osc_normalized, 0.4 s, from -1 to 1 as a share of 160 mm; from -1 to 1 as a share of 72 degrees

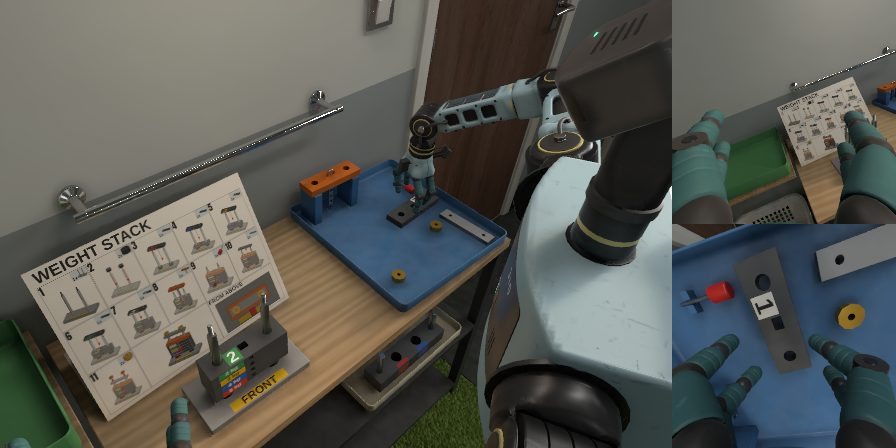R 334 -589 75, 5 -4 -100, -72 69 -6, 66, tips 19 -51 131, 19 31 131, -19 50 131, -19 -31 131. L 444 320 417, 77 -63 -7, -62 -72 -32, 112, tips 19 66 131, 19 -66 131, -19 -66 131, -19 66 131. Base. Camera 190 451 871, 24 -71 -66, -94 -34 3

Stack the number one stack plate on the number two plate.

[-0.021, -0.084, -0.034, 0.024, 0.021, -0.058, -0.18, 0.000, 0.000, 0.000, 0.000, 0.000, 0.000, 0.000, 0.000, 0.000, 0.000, 0.000, 0.000, 0.000, 0.000, 0.000, 0.000, 0.000, 0.000, -1.00, 0.000, 0.000, 0.000, 0.000, 0.000, 0.000, 0.000, 0.000, 0.000, 0.000, 0.000, 0.000, 0.000, 0.000, 0.000]
